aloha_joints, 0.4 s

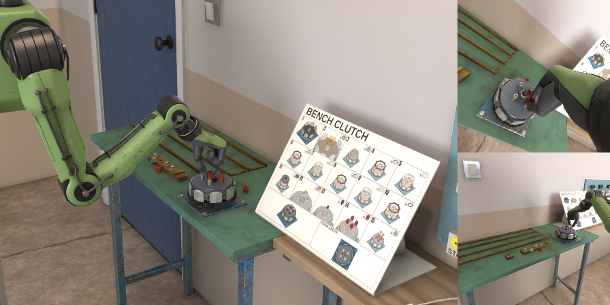R joints 8 -4 121 -90 -7, 493 -132 104, 3 -1 -100, 99 10 3, 4, tips 15 33 124, 16 59 125, 7 45 62, -10 43 55. Torso joints 714. Base. Camera -138 -1597 844, 39 83 -40, 91 -42 1
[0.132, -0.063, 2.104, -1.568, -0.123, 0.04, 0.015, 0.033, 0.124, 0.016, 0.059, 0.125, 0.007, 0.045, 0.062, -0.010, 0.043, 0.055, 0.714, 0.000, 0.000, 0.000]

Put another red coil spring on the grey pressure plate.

[0.116, -0.061, 2.083, -1.531, -0.123, 0.00, 0.016, 0.043, 0.120, 0.017, 0.049, 0.121, 0.007, 0.045, 0.062, -0.010, 0.042, 0.056, 0.714, 0.000, 0.000, 0.000]
